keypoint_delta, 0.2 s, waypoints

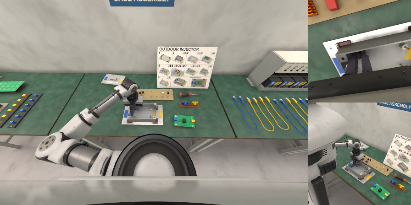R -126 605 371, 0 100 0, 100 0 -2, 11. Base. Head 0 55. Camera 630, 0 82 57, 100 0 0

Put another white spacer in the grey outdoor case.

R500500500485500500515500500 B500500500 E500500
